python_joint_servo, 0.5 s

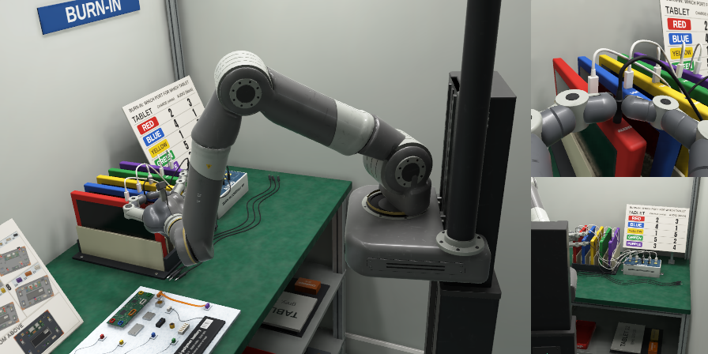R joints -25 51 -10 116 95 -96 109, 694 -72 228, 70 -71 5, -71 -70 2, 3, tips 0 -15 157, 30 116 164, 0 12 159, -30 117 163. Torso joints 784. Base. Camera 108 1139 854, 19 -89 -41, -98 -19 -6
arm.servo_j([-0.438, 0.894, -0.179, 2.016, 1.652, -1.675, 1.898])
arm.gripper.move(0.003)
arm.move_thumb(0.000, -0.015, 0.157)
arm.move_index(0.030, 0.116, 0.164)
arm.move_middle(0.000, 0.012, 0.159)
arm.move_ring(-0.030, 0.117, 0.163)
torso.move(0.784)
base.move(0.000, 0.000, 0.000)

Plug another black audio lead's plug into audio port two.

arm.servo_j([-0.472, 0.847, -0.175, 2.059, 1.687, -1.690, 1.890])
arm.gripper.move(0.009)
arm.move_thumb(0.000, -0.017, 0.158)
arm.move_index(0.030, 0.124, 0.157)
arm.move_middle(0.000, 0.015, 0.160)
arm.move_ring(-0.030, 0.125, 0.157)
